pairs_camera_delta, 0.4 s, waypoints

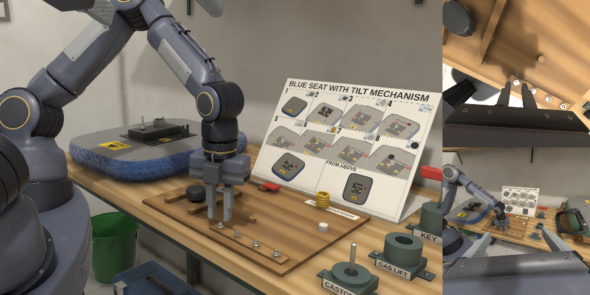R -61 -126 353, 43 17 89, 89 8 -45, 110. L -3 130 793, 0 96 28, 92 11 -37, 22. Base. Camera 391, 0 -96 -28

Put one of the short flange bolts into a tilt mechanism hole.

R: position x=+0 y=+0 z=+0 rotation rx=+0.0 ry=+0.0 rz=-0.1 | L: position x=+0 y=+15 z=+5 rotation rx=-0.2 ry=+0.3 rz=-0.1 | base forward=+0 left=+0 turn_left=+0.0
